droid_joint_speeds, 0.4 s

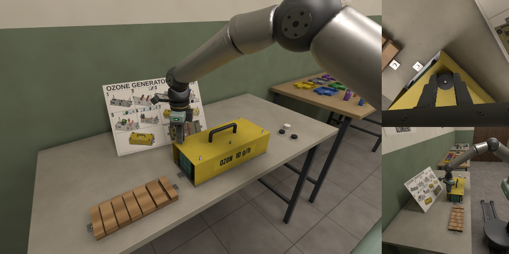R joints -20 53 -5 69 5 58 144, 661 196 117, 0 0 -100, 77 -64 0, 25. Torso joints 573. Base. Camera 129 468 511, 74 -44 -51, -52 -85 -1

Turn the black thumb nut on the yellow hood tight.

[0.00, 0.00, 0.00, 0.00, 0.00, 0.00, -0.01, 0.66, 0.000, 0.000, 0.000, 0.000]
